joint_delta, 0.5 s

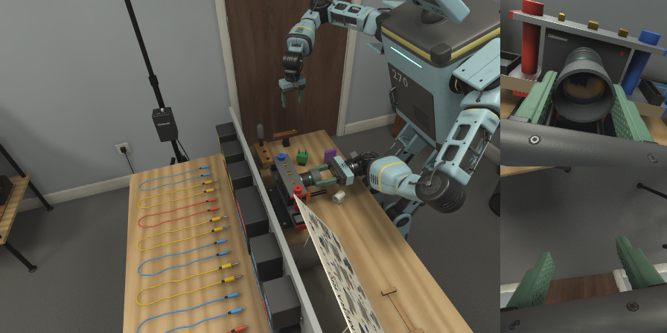R joints 124 64 -123 114 -94 68 -45, 423 -344 126, 0 0 -100, 100 7 0, 69. L joints 72 35 -105 109 -45 -87 -70, 509 139 115, 100 0 -1, 0 -100 0, 57. Torso joints 452. Base. Camera 858 885 937, -12 -73 -68, -97 24 -9

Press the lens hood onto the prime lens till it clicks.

R499499500497501499498500 L497500504497497504501490 B501500500
